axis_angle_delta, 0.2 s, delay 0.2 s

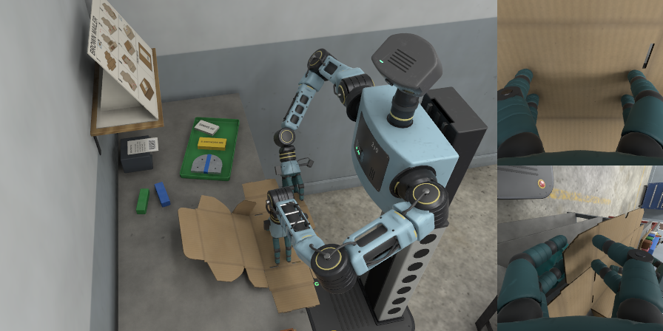R 265 -167 5, -1 74 -67, -1 67 74, 30, tips 19 -23 131, 19 23 131, -19 23 131, -19 -23 131. L 373 15 15, 0 0 -100, -1 100 0, 112, tips 18 66 131, 19 -66 131, -19 -66 131, -19 66 131. Base. Camera 624 830 1249, -13 -69 -72, -98 20 -1

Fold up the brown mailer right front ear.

right position: 0.0 -0.1 2.9; gripper: 3.0; thumb: 0.0 0.1 -0.1; index: 0.0 0.0 0.0; middle: 0.0 0.0 0.0; ring: 0.0 0.0 0.0
left position: 0.1 0.1 -0.5; rotation: 0.93 -0.06 0.36 0.3; gripper: 10.1; thumb: 0.0 -0.2 0.1; index: 0.0 0.4 0.2; middle: 0.0 0.0 0.0; ring: 0.0 -0.2 0.1
base: 0.0 0.0 0.0
